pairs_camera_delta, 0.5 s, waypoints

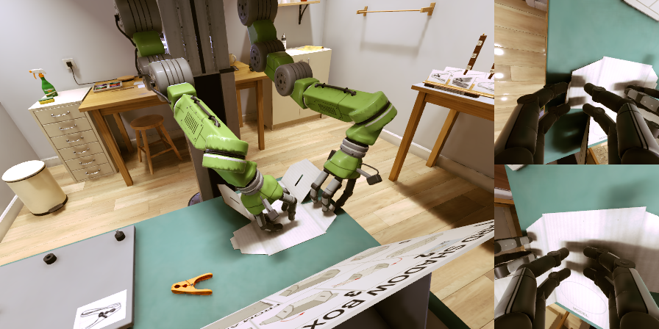R 88 133 584, 51 60 61, -78 62 4, 20, tips 18 -18 147, 18 18 147, -18 18 147, -18 -18 146. L 211 102 613, -28 87 41, -83 0 -56, 22, tips 18 18 147, 18 -20 147, -18 -17 146, -18 18 147. Base. Camera 467, -7 -82 -56

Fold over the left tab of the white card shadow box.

R: position x=+1 y=+5 z=+8 rotation rx=+0.4 ry=+0.2 rz=-0.8 grip=+3 thumb thumb_x=+0 thumb_y=-1 thumb_z=+0 index index_x=+0 index_y=+4 index_z=+1 middle middle_x=+0 middle_y=+10 middle_z=+2 ring ring_x=+0 ring_y=+0 ring_z=+0 | L: position x=-7 y=+0 z=+3 rotation rx=-9.8 ry=+9.3 rz=+5.2 grip=-15 thumb thumb_x=+0 thumb_y=+1 thumb_z=+0 index index_x=+0 index_y=+5 index_z=-2 middle middle_x=+0 middle_y=+6 middle_z=-1 ring ring_x=+0 ring_y=+1 ring_z=+0 | base forward=+0 left=+0 turn_left=+0.0
